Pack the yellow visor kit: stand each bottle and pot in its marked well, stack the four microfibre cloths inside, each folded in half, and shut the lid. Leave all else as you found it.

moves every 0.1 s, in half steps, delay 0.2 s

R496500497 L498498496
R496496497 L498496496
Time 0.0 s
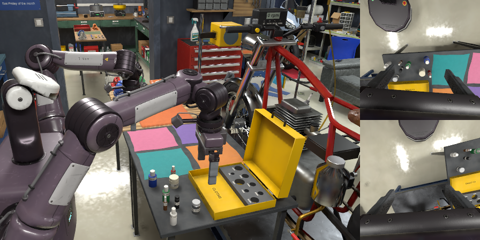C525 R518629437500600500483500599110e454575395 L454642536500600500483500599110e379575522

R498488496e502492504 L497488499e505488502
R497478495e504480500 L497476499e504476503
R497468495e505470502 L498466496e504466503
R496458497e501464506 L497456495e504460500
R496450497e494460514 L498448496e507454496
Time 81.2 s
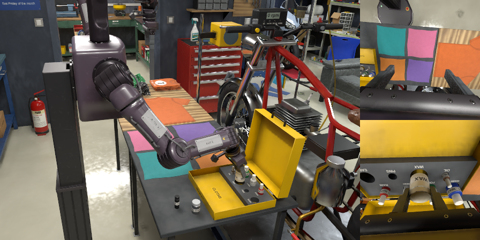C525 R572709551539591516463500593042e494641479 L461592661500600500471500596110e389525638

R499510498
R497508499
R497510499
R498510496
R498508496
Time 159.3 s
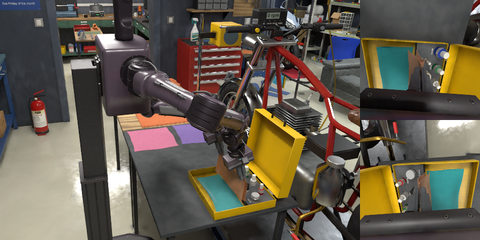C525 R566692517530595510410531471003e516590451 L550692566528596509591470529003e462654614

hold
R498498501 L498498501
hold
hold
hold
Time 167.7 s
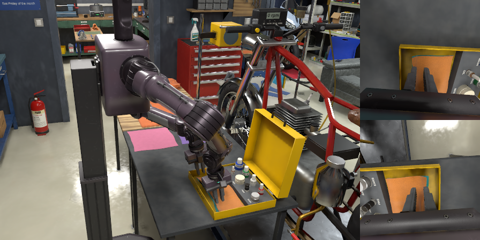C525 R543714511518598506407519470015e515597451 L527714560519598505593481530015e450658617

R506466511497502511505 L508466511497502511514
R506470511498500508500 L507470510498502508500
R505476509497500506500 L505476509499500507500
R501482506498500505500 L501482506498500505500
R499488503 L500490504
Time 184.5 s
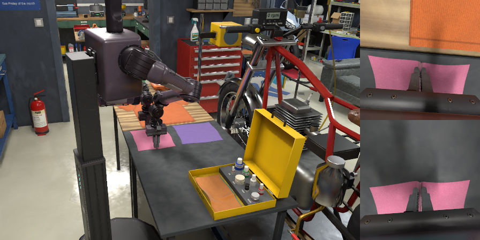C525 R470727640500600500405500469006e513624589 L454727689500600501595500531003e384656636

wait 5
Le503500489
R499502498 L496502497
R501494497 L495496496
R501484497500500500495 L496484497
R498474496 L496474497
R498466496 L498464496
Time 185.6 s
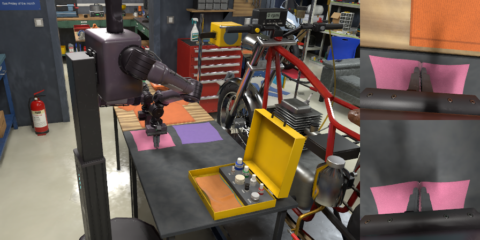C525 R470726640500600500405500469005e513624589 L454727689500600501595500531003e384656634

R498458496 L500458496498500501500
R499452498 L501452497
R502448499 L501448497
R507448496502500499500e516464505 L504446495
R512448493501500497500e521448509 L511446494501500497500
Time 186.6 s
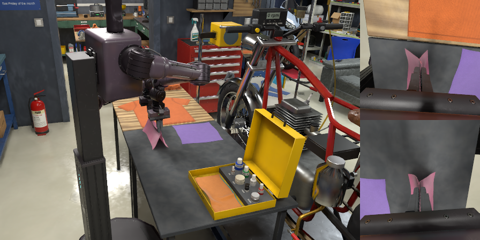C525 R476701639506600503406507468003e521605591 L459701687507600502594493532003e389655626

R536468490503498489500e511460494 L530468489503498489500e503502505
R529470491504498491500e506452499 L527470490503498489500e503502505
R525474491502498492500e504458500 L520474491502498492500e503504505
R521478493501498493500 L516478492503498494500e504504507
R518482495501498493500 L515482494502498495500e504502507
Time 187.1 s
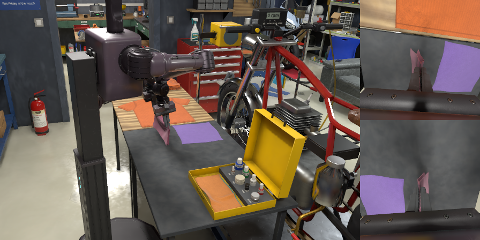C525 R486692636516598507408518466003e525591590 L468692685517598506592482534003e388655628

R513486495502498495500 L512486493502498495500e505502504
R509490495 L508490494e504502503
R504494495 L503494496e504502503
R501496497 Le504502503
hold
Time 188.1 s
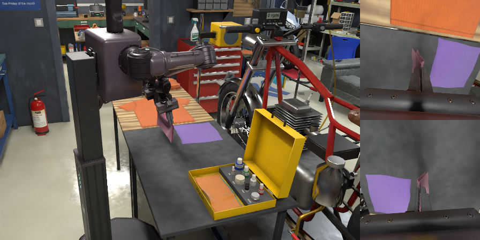C525 R491688636520598508409522465003e526586589 L471688684520598507591478535003e388656629

hold
hold
hold
hold
hold
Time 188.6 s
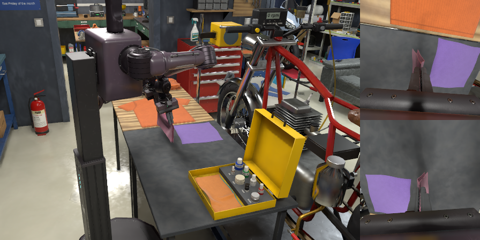C525 R491688636520598508409522465003e526586589 L471688684520598507591478535003e388656629

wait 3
B500497498
B499486491
R500500496502500499500 B498472482
L504496486502500499500 B497460473
B497451467
B496446464
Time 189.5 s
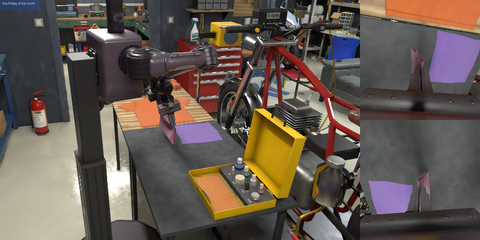C525 R495688627521597507408522468003e529586580 L478688675521598506592478532003e392656625

B496447465
L496500505 B496454469
B497463475
R493498508 B498476483
B500490493
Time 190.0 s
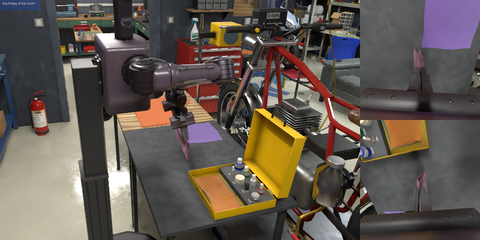C525 R511688588522597506404522481003e537586541 L500688639522598505596478520003e407656602

hold
hold
hold
hold
hold
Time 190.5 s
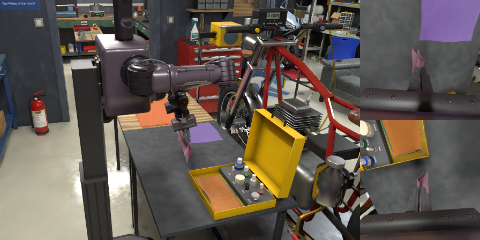C525 R512688585522597504404522483003e538586532 L502688636522597503596478518003e410656596

hold
hold
hold
hold
hold
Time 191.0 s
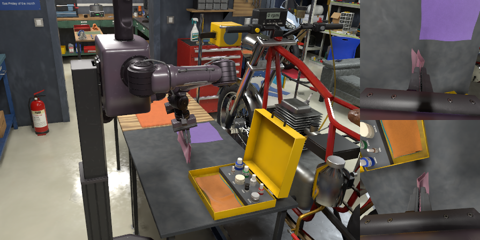C525 R512688584522597505404522483003e538586531 L502688634522597504596478518003e410656596

hold
R502498490 L502498490
R506498486 L506498486
R510500481 L509498482
R513500477 L511498478
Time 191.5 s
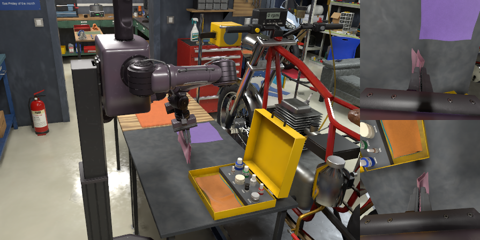C525 R512688583522597505404522483003e538586531 L503688634522597504596478518003e410656597

R517498473501498497500 L514500470501498497500
R521498466 L517500464
R525498457499498498500 L520498457499498498500
R528500451499498498500 L525496453499498498500
R535500446501496497500e508486434 L529498444501498497500
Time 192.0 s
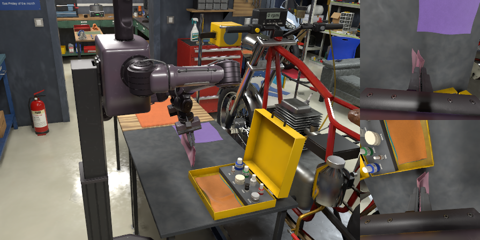C525 R518688576523597505405524482003e541585523 L507688627523597504595477519003e409657604

R537498442e505480427 L533500438501496497500
R541498436501496497500e501482416 L535498434e543512547
R543498432e495486410 L536498431499498498500e554508537
R544498429501498497500e489484406 L539496429500496496500e559504530
R542500430501496497500e482498401 L537498428
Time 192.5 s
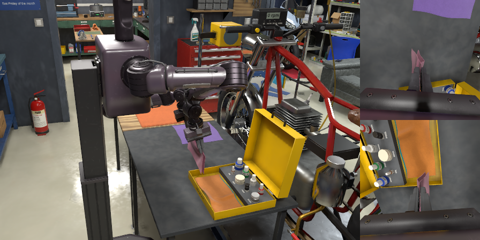C525 R528688560525597506406526478003e542581505 L517688610524597506594475522003e415659619

R541498433501496497500e471516389 L537498428501498497500
R543498432501496497500e462526386 L536498431501496497500
R542498435e459520402 L536498436498496496500
R538498439500498496500e457514419 L533498438498498496500
R535498446500496496500e455514429 L529498444501498497500
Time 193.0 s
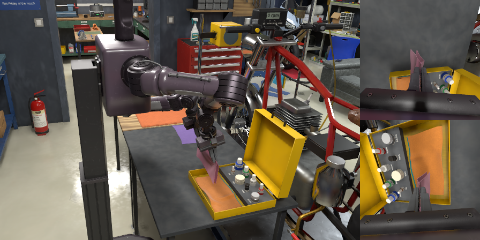C525 R540688543526596508407527476003e536582475 L526688593526596508593473525003e433660625

R533498451e458508443 L527496449501498497500
R530498455499498498500 L525498453498498496500
R526498459499498498500 L522498457498498496500
R523498463501496497500 L521498462499498498500
R523500467e470510469 L521500466501498497500
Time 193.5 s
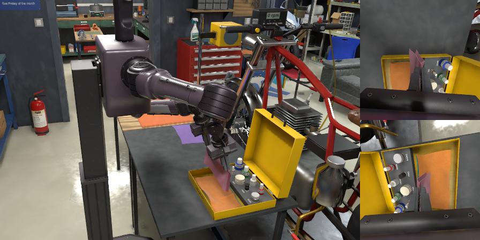C525 R551688527528596508408529473003e524585457 L536688576528596509592470527003e447659622

R522502473501498497500e476512476 L519500472501498497500
R519504476e484508486 L517502477499498498500
R519504481 L518506479499498498500
R520506487501500497500 L518508483
R521510493500500496500 L520510491501500497500
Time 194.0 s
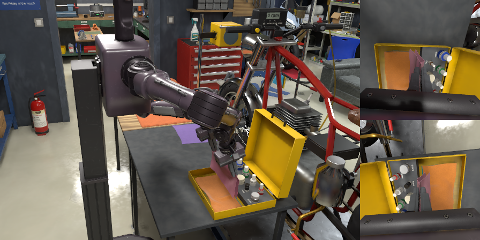C525 R557689519529595510409531471003e516587449 L542688568529595509591469529003e456656618

R520514499 L520514499500500496500
R520516503501500497500 L520516503500500496500
R519516506 L520518508
R517514507501500497500 L517514507501500497500
R515512508500500496500 L515510508500500496500
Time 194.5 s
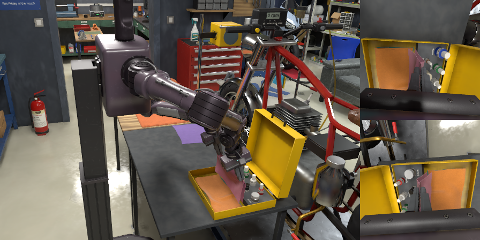C525 R565693517532594510410533471003e517588450 L549693566532594510590467529003e461655616

R515508508502500495500 L515508508500500496500
R515506508 L515508508503500496500
R517506507501500497500 L517506507503500496500
R516506505500500496500 L514508506500500496500
R504506503 L504506503
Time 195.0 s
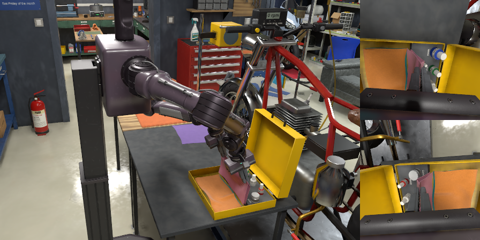C525 R570696519534593511411536472003e520589453 L554696568534593512589464529003e463654617

R491506500 L491506500
R480504497 L482504496
R477504494 L478504496
R477504494 L478504496
R478504496 L478506496
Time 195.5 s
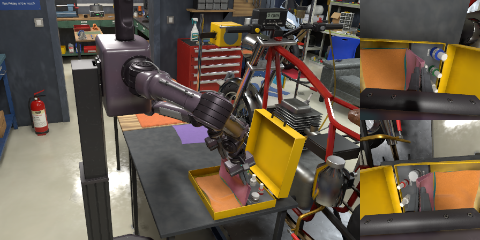C525 R569698519536593511412537472003e521590453 L554698567536593511588463529003e463654618

R479504495 L478506496
R479506495 L478506496
R478508496502500499500 L477508494502500499500
R477510494 L478510496
R478514493501500497500 L479514495501500497500
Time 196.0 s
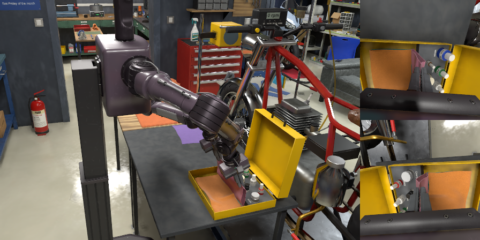C525 R564700517536593511412537472003e518591451 L549700566536593511588463529003e461655620

R480516497500500496500 L479516495
R480514497 L482516496501500497500
R482512496501500497500 L483514498
R485510497 L486510499501500497500
R488508499501500497500 L487506498
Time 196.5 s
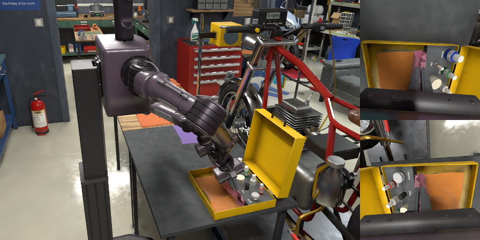C525 R559704515538592512412539472003e516592449 L543704564537592512587461528003e459655623

L494502501499500498500
hold
R498498501 L498500501
hold
hold
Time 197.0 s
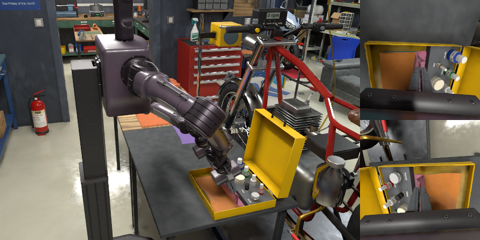C525 R557706515539591512413541472003e515593448 L541706564538591512587460528003e459655624

hold
R496498502 L496498502
hold
R497498504 L497498504
hold
L496498502
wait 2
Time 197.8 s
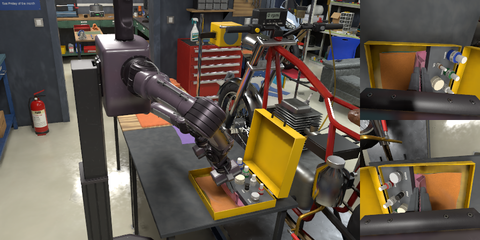C525 R557706515539591512413541472003e515593449 L541706564539591512587460528003e459655624

R493502499 L494504501501500497500
R488506499e492510493 L490508498
R485512497501500497500e486516491 L485512497501500497500
R481518494502498495500 L480516497501500497500
R478520493 L479520495503500496500
R477520494503500496500 L478522493502500495500
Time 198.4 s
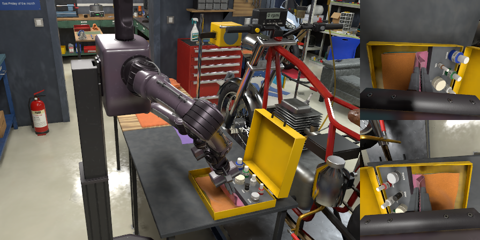C525 R555708515539591512413541472003e513595448 L540708563540591513586458528003e459654626

R477522494503500496500 L477522494
R477522494502500495500e492516498 L478522496501502497500
R478520496e491516496 L478522496501500497500
R478518493500500496500 L479520495500500496500
R481516494 L481518494
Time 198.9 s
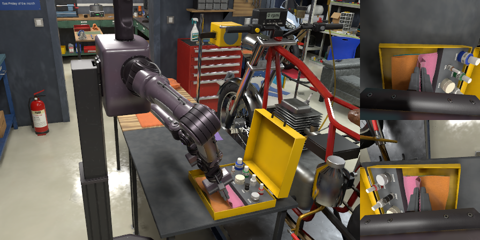C525 R550714513543589514415545472003e511598446 L534714562543589514585455527003e460654628

R483516498501500497500 L483516498501500497500
R486514499 L485514497
R486514499 L486514499
R487510498 L487510498
R490508498e496510500 L490508498
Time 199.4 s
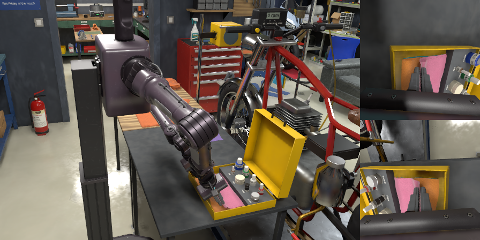C525 R546719511545588514416547473003e511601447 L530719560545588514584453527003e461653629

R493504499e494506497 L493504499
Re496502497
hold
hold
R498498501500500500510 L498498501500500500510
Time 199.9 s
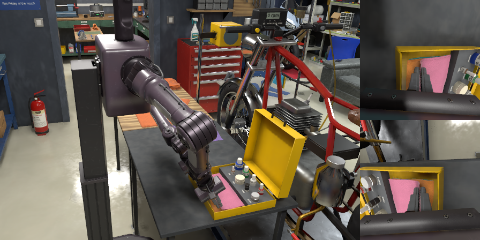C525 R544722510545588514416547473003e510603447 L528722560545588514584453527003e460653629

hold
hold
hold
hold
hold
R496498502
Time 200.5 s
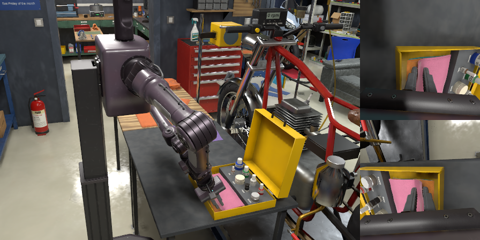C525 R544721510545588515416547473013e510603446 L528722560545588514584453527013e460653629

R494492501 L494494501
R491486500 L491486500
R490480498 L488480499
R487476498 L486476496
R487474498 L487476498
R488476499500500500505 L490476498500500500505
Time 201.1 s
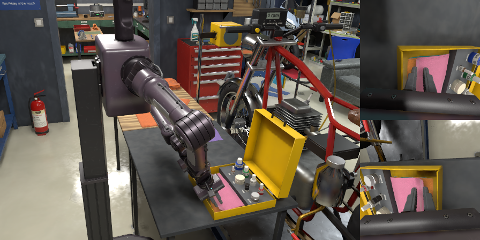C525 R542718510545588515416547473013e508601445 L526719559545588514584453527013e460653630

R492480502500500504500 L491480500500500504500
R496484502498500510512 L496484502498500508512
R498482505496500514500 L500482504496500514500
R501480506493500517516 L502480508496500518518
R503478505492502520500 L502478508494500519500
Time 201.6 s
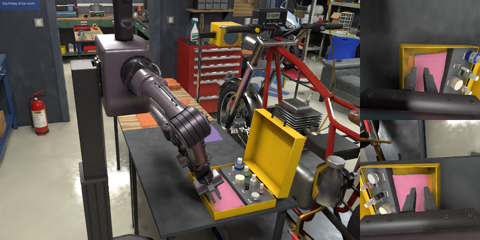C525 R540713510540591514414543472023e505598442 L525713559541590513586457527022e459654630

R502476508492502520507 L504476507492500520507
R502476508492500520500 L504476507492500520500
R503478505494500519505 L504478507494502519505
R503482505495502516500 L502480508497502515500
R499484507494502514504 L501484506496500514504
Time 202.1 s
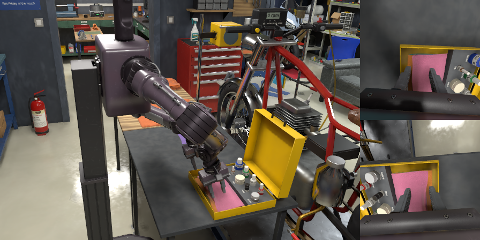C525 R541708512525596508408526471039e509596445 L526708561525597508592474529040e448658621

R498484505495500512500 L500486504497500511500
R500486504497500511500 L498488505498500510500
R500490504498500508500 L499490503498500505500
R497494504498500505500 L499492503497500504500
R498496501 L498496501499500503500
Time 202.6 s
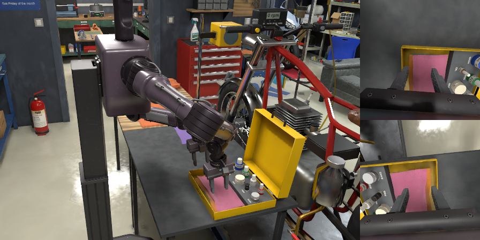C525 R542703513511599504405512471048e514596448 L527703562511599504595488529049e446659612

hold
hold
hold
B500504503
B502515512
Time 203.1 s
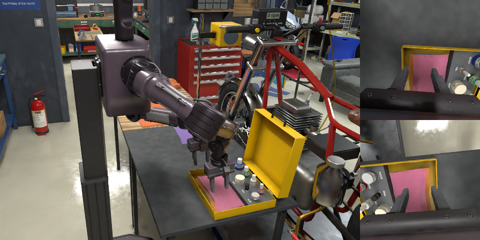C525 R542703513510599503405510471048e515596449 L527703562510599503595490529049e447659610

B503529525
B504542536
B505552543
B505556546
B504553545
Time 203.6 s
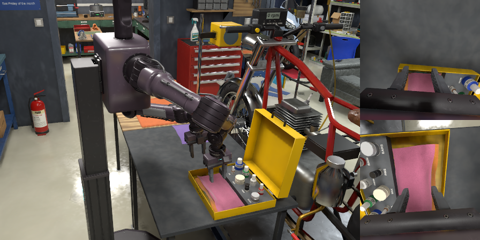C525 R542703536509599505408510463048e520596467 L523703584509599504592490537049e439659622

B504546539
B503535530
B502520517
hold
hold
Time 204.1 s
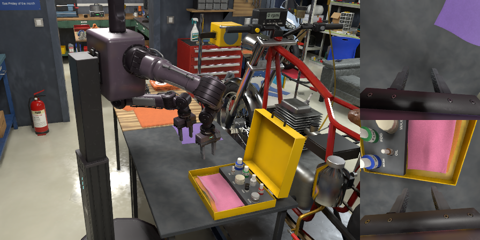C525 R536702578509599505414510450048e525596506 L510703622509599505586490550049e422659648

hold
L498498501
hold
hold
hold
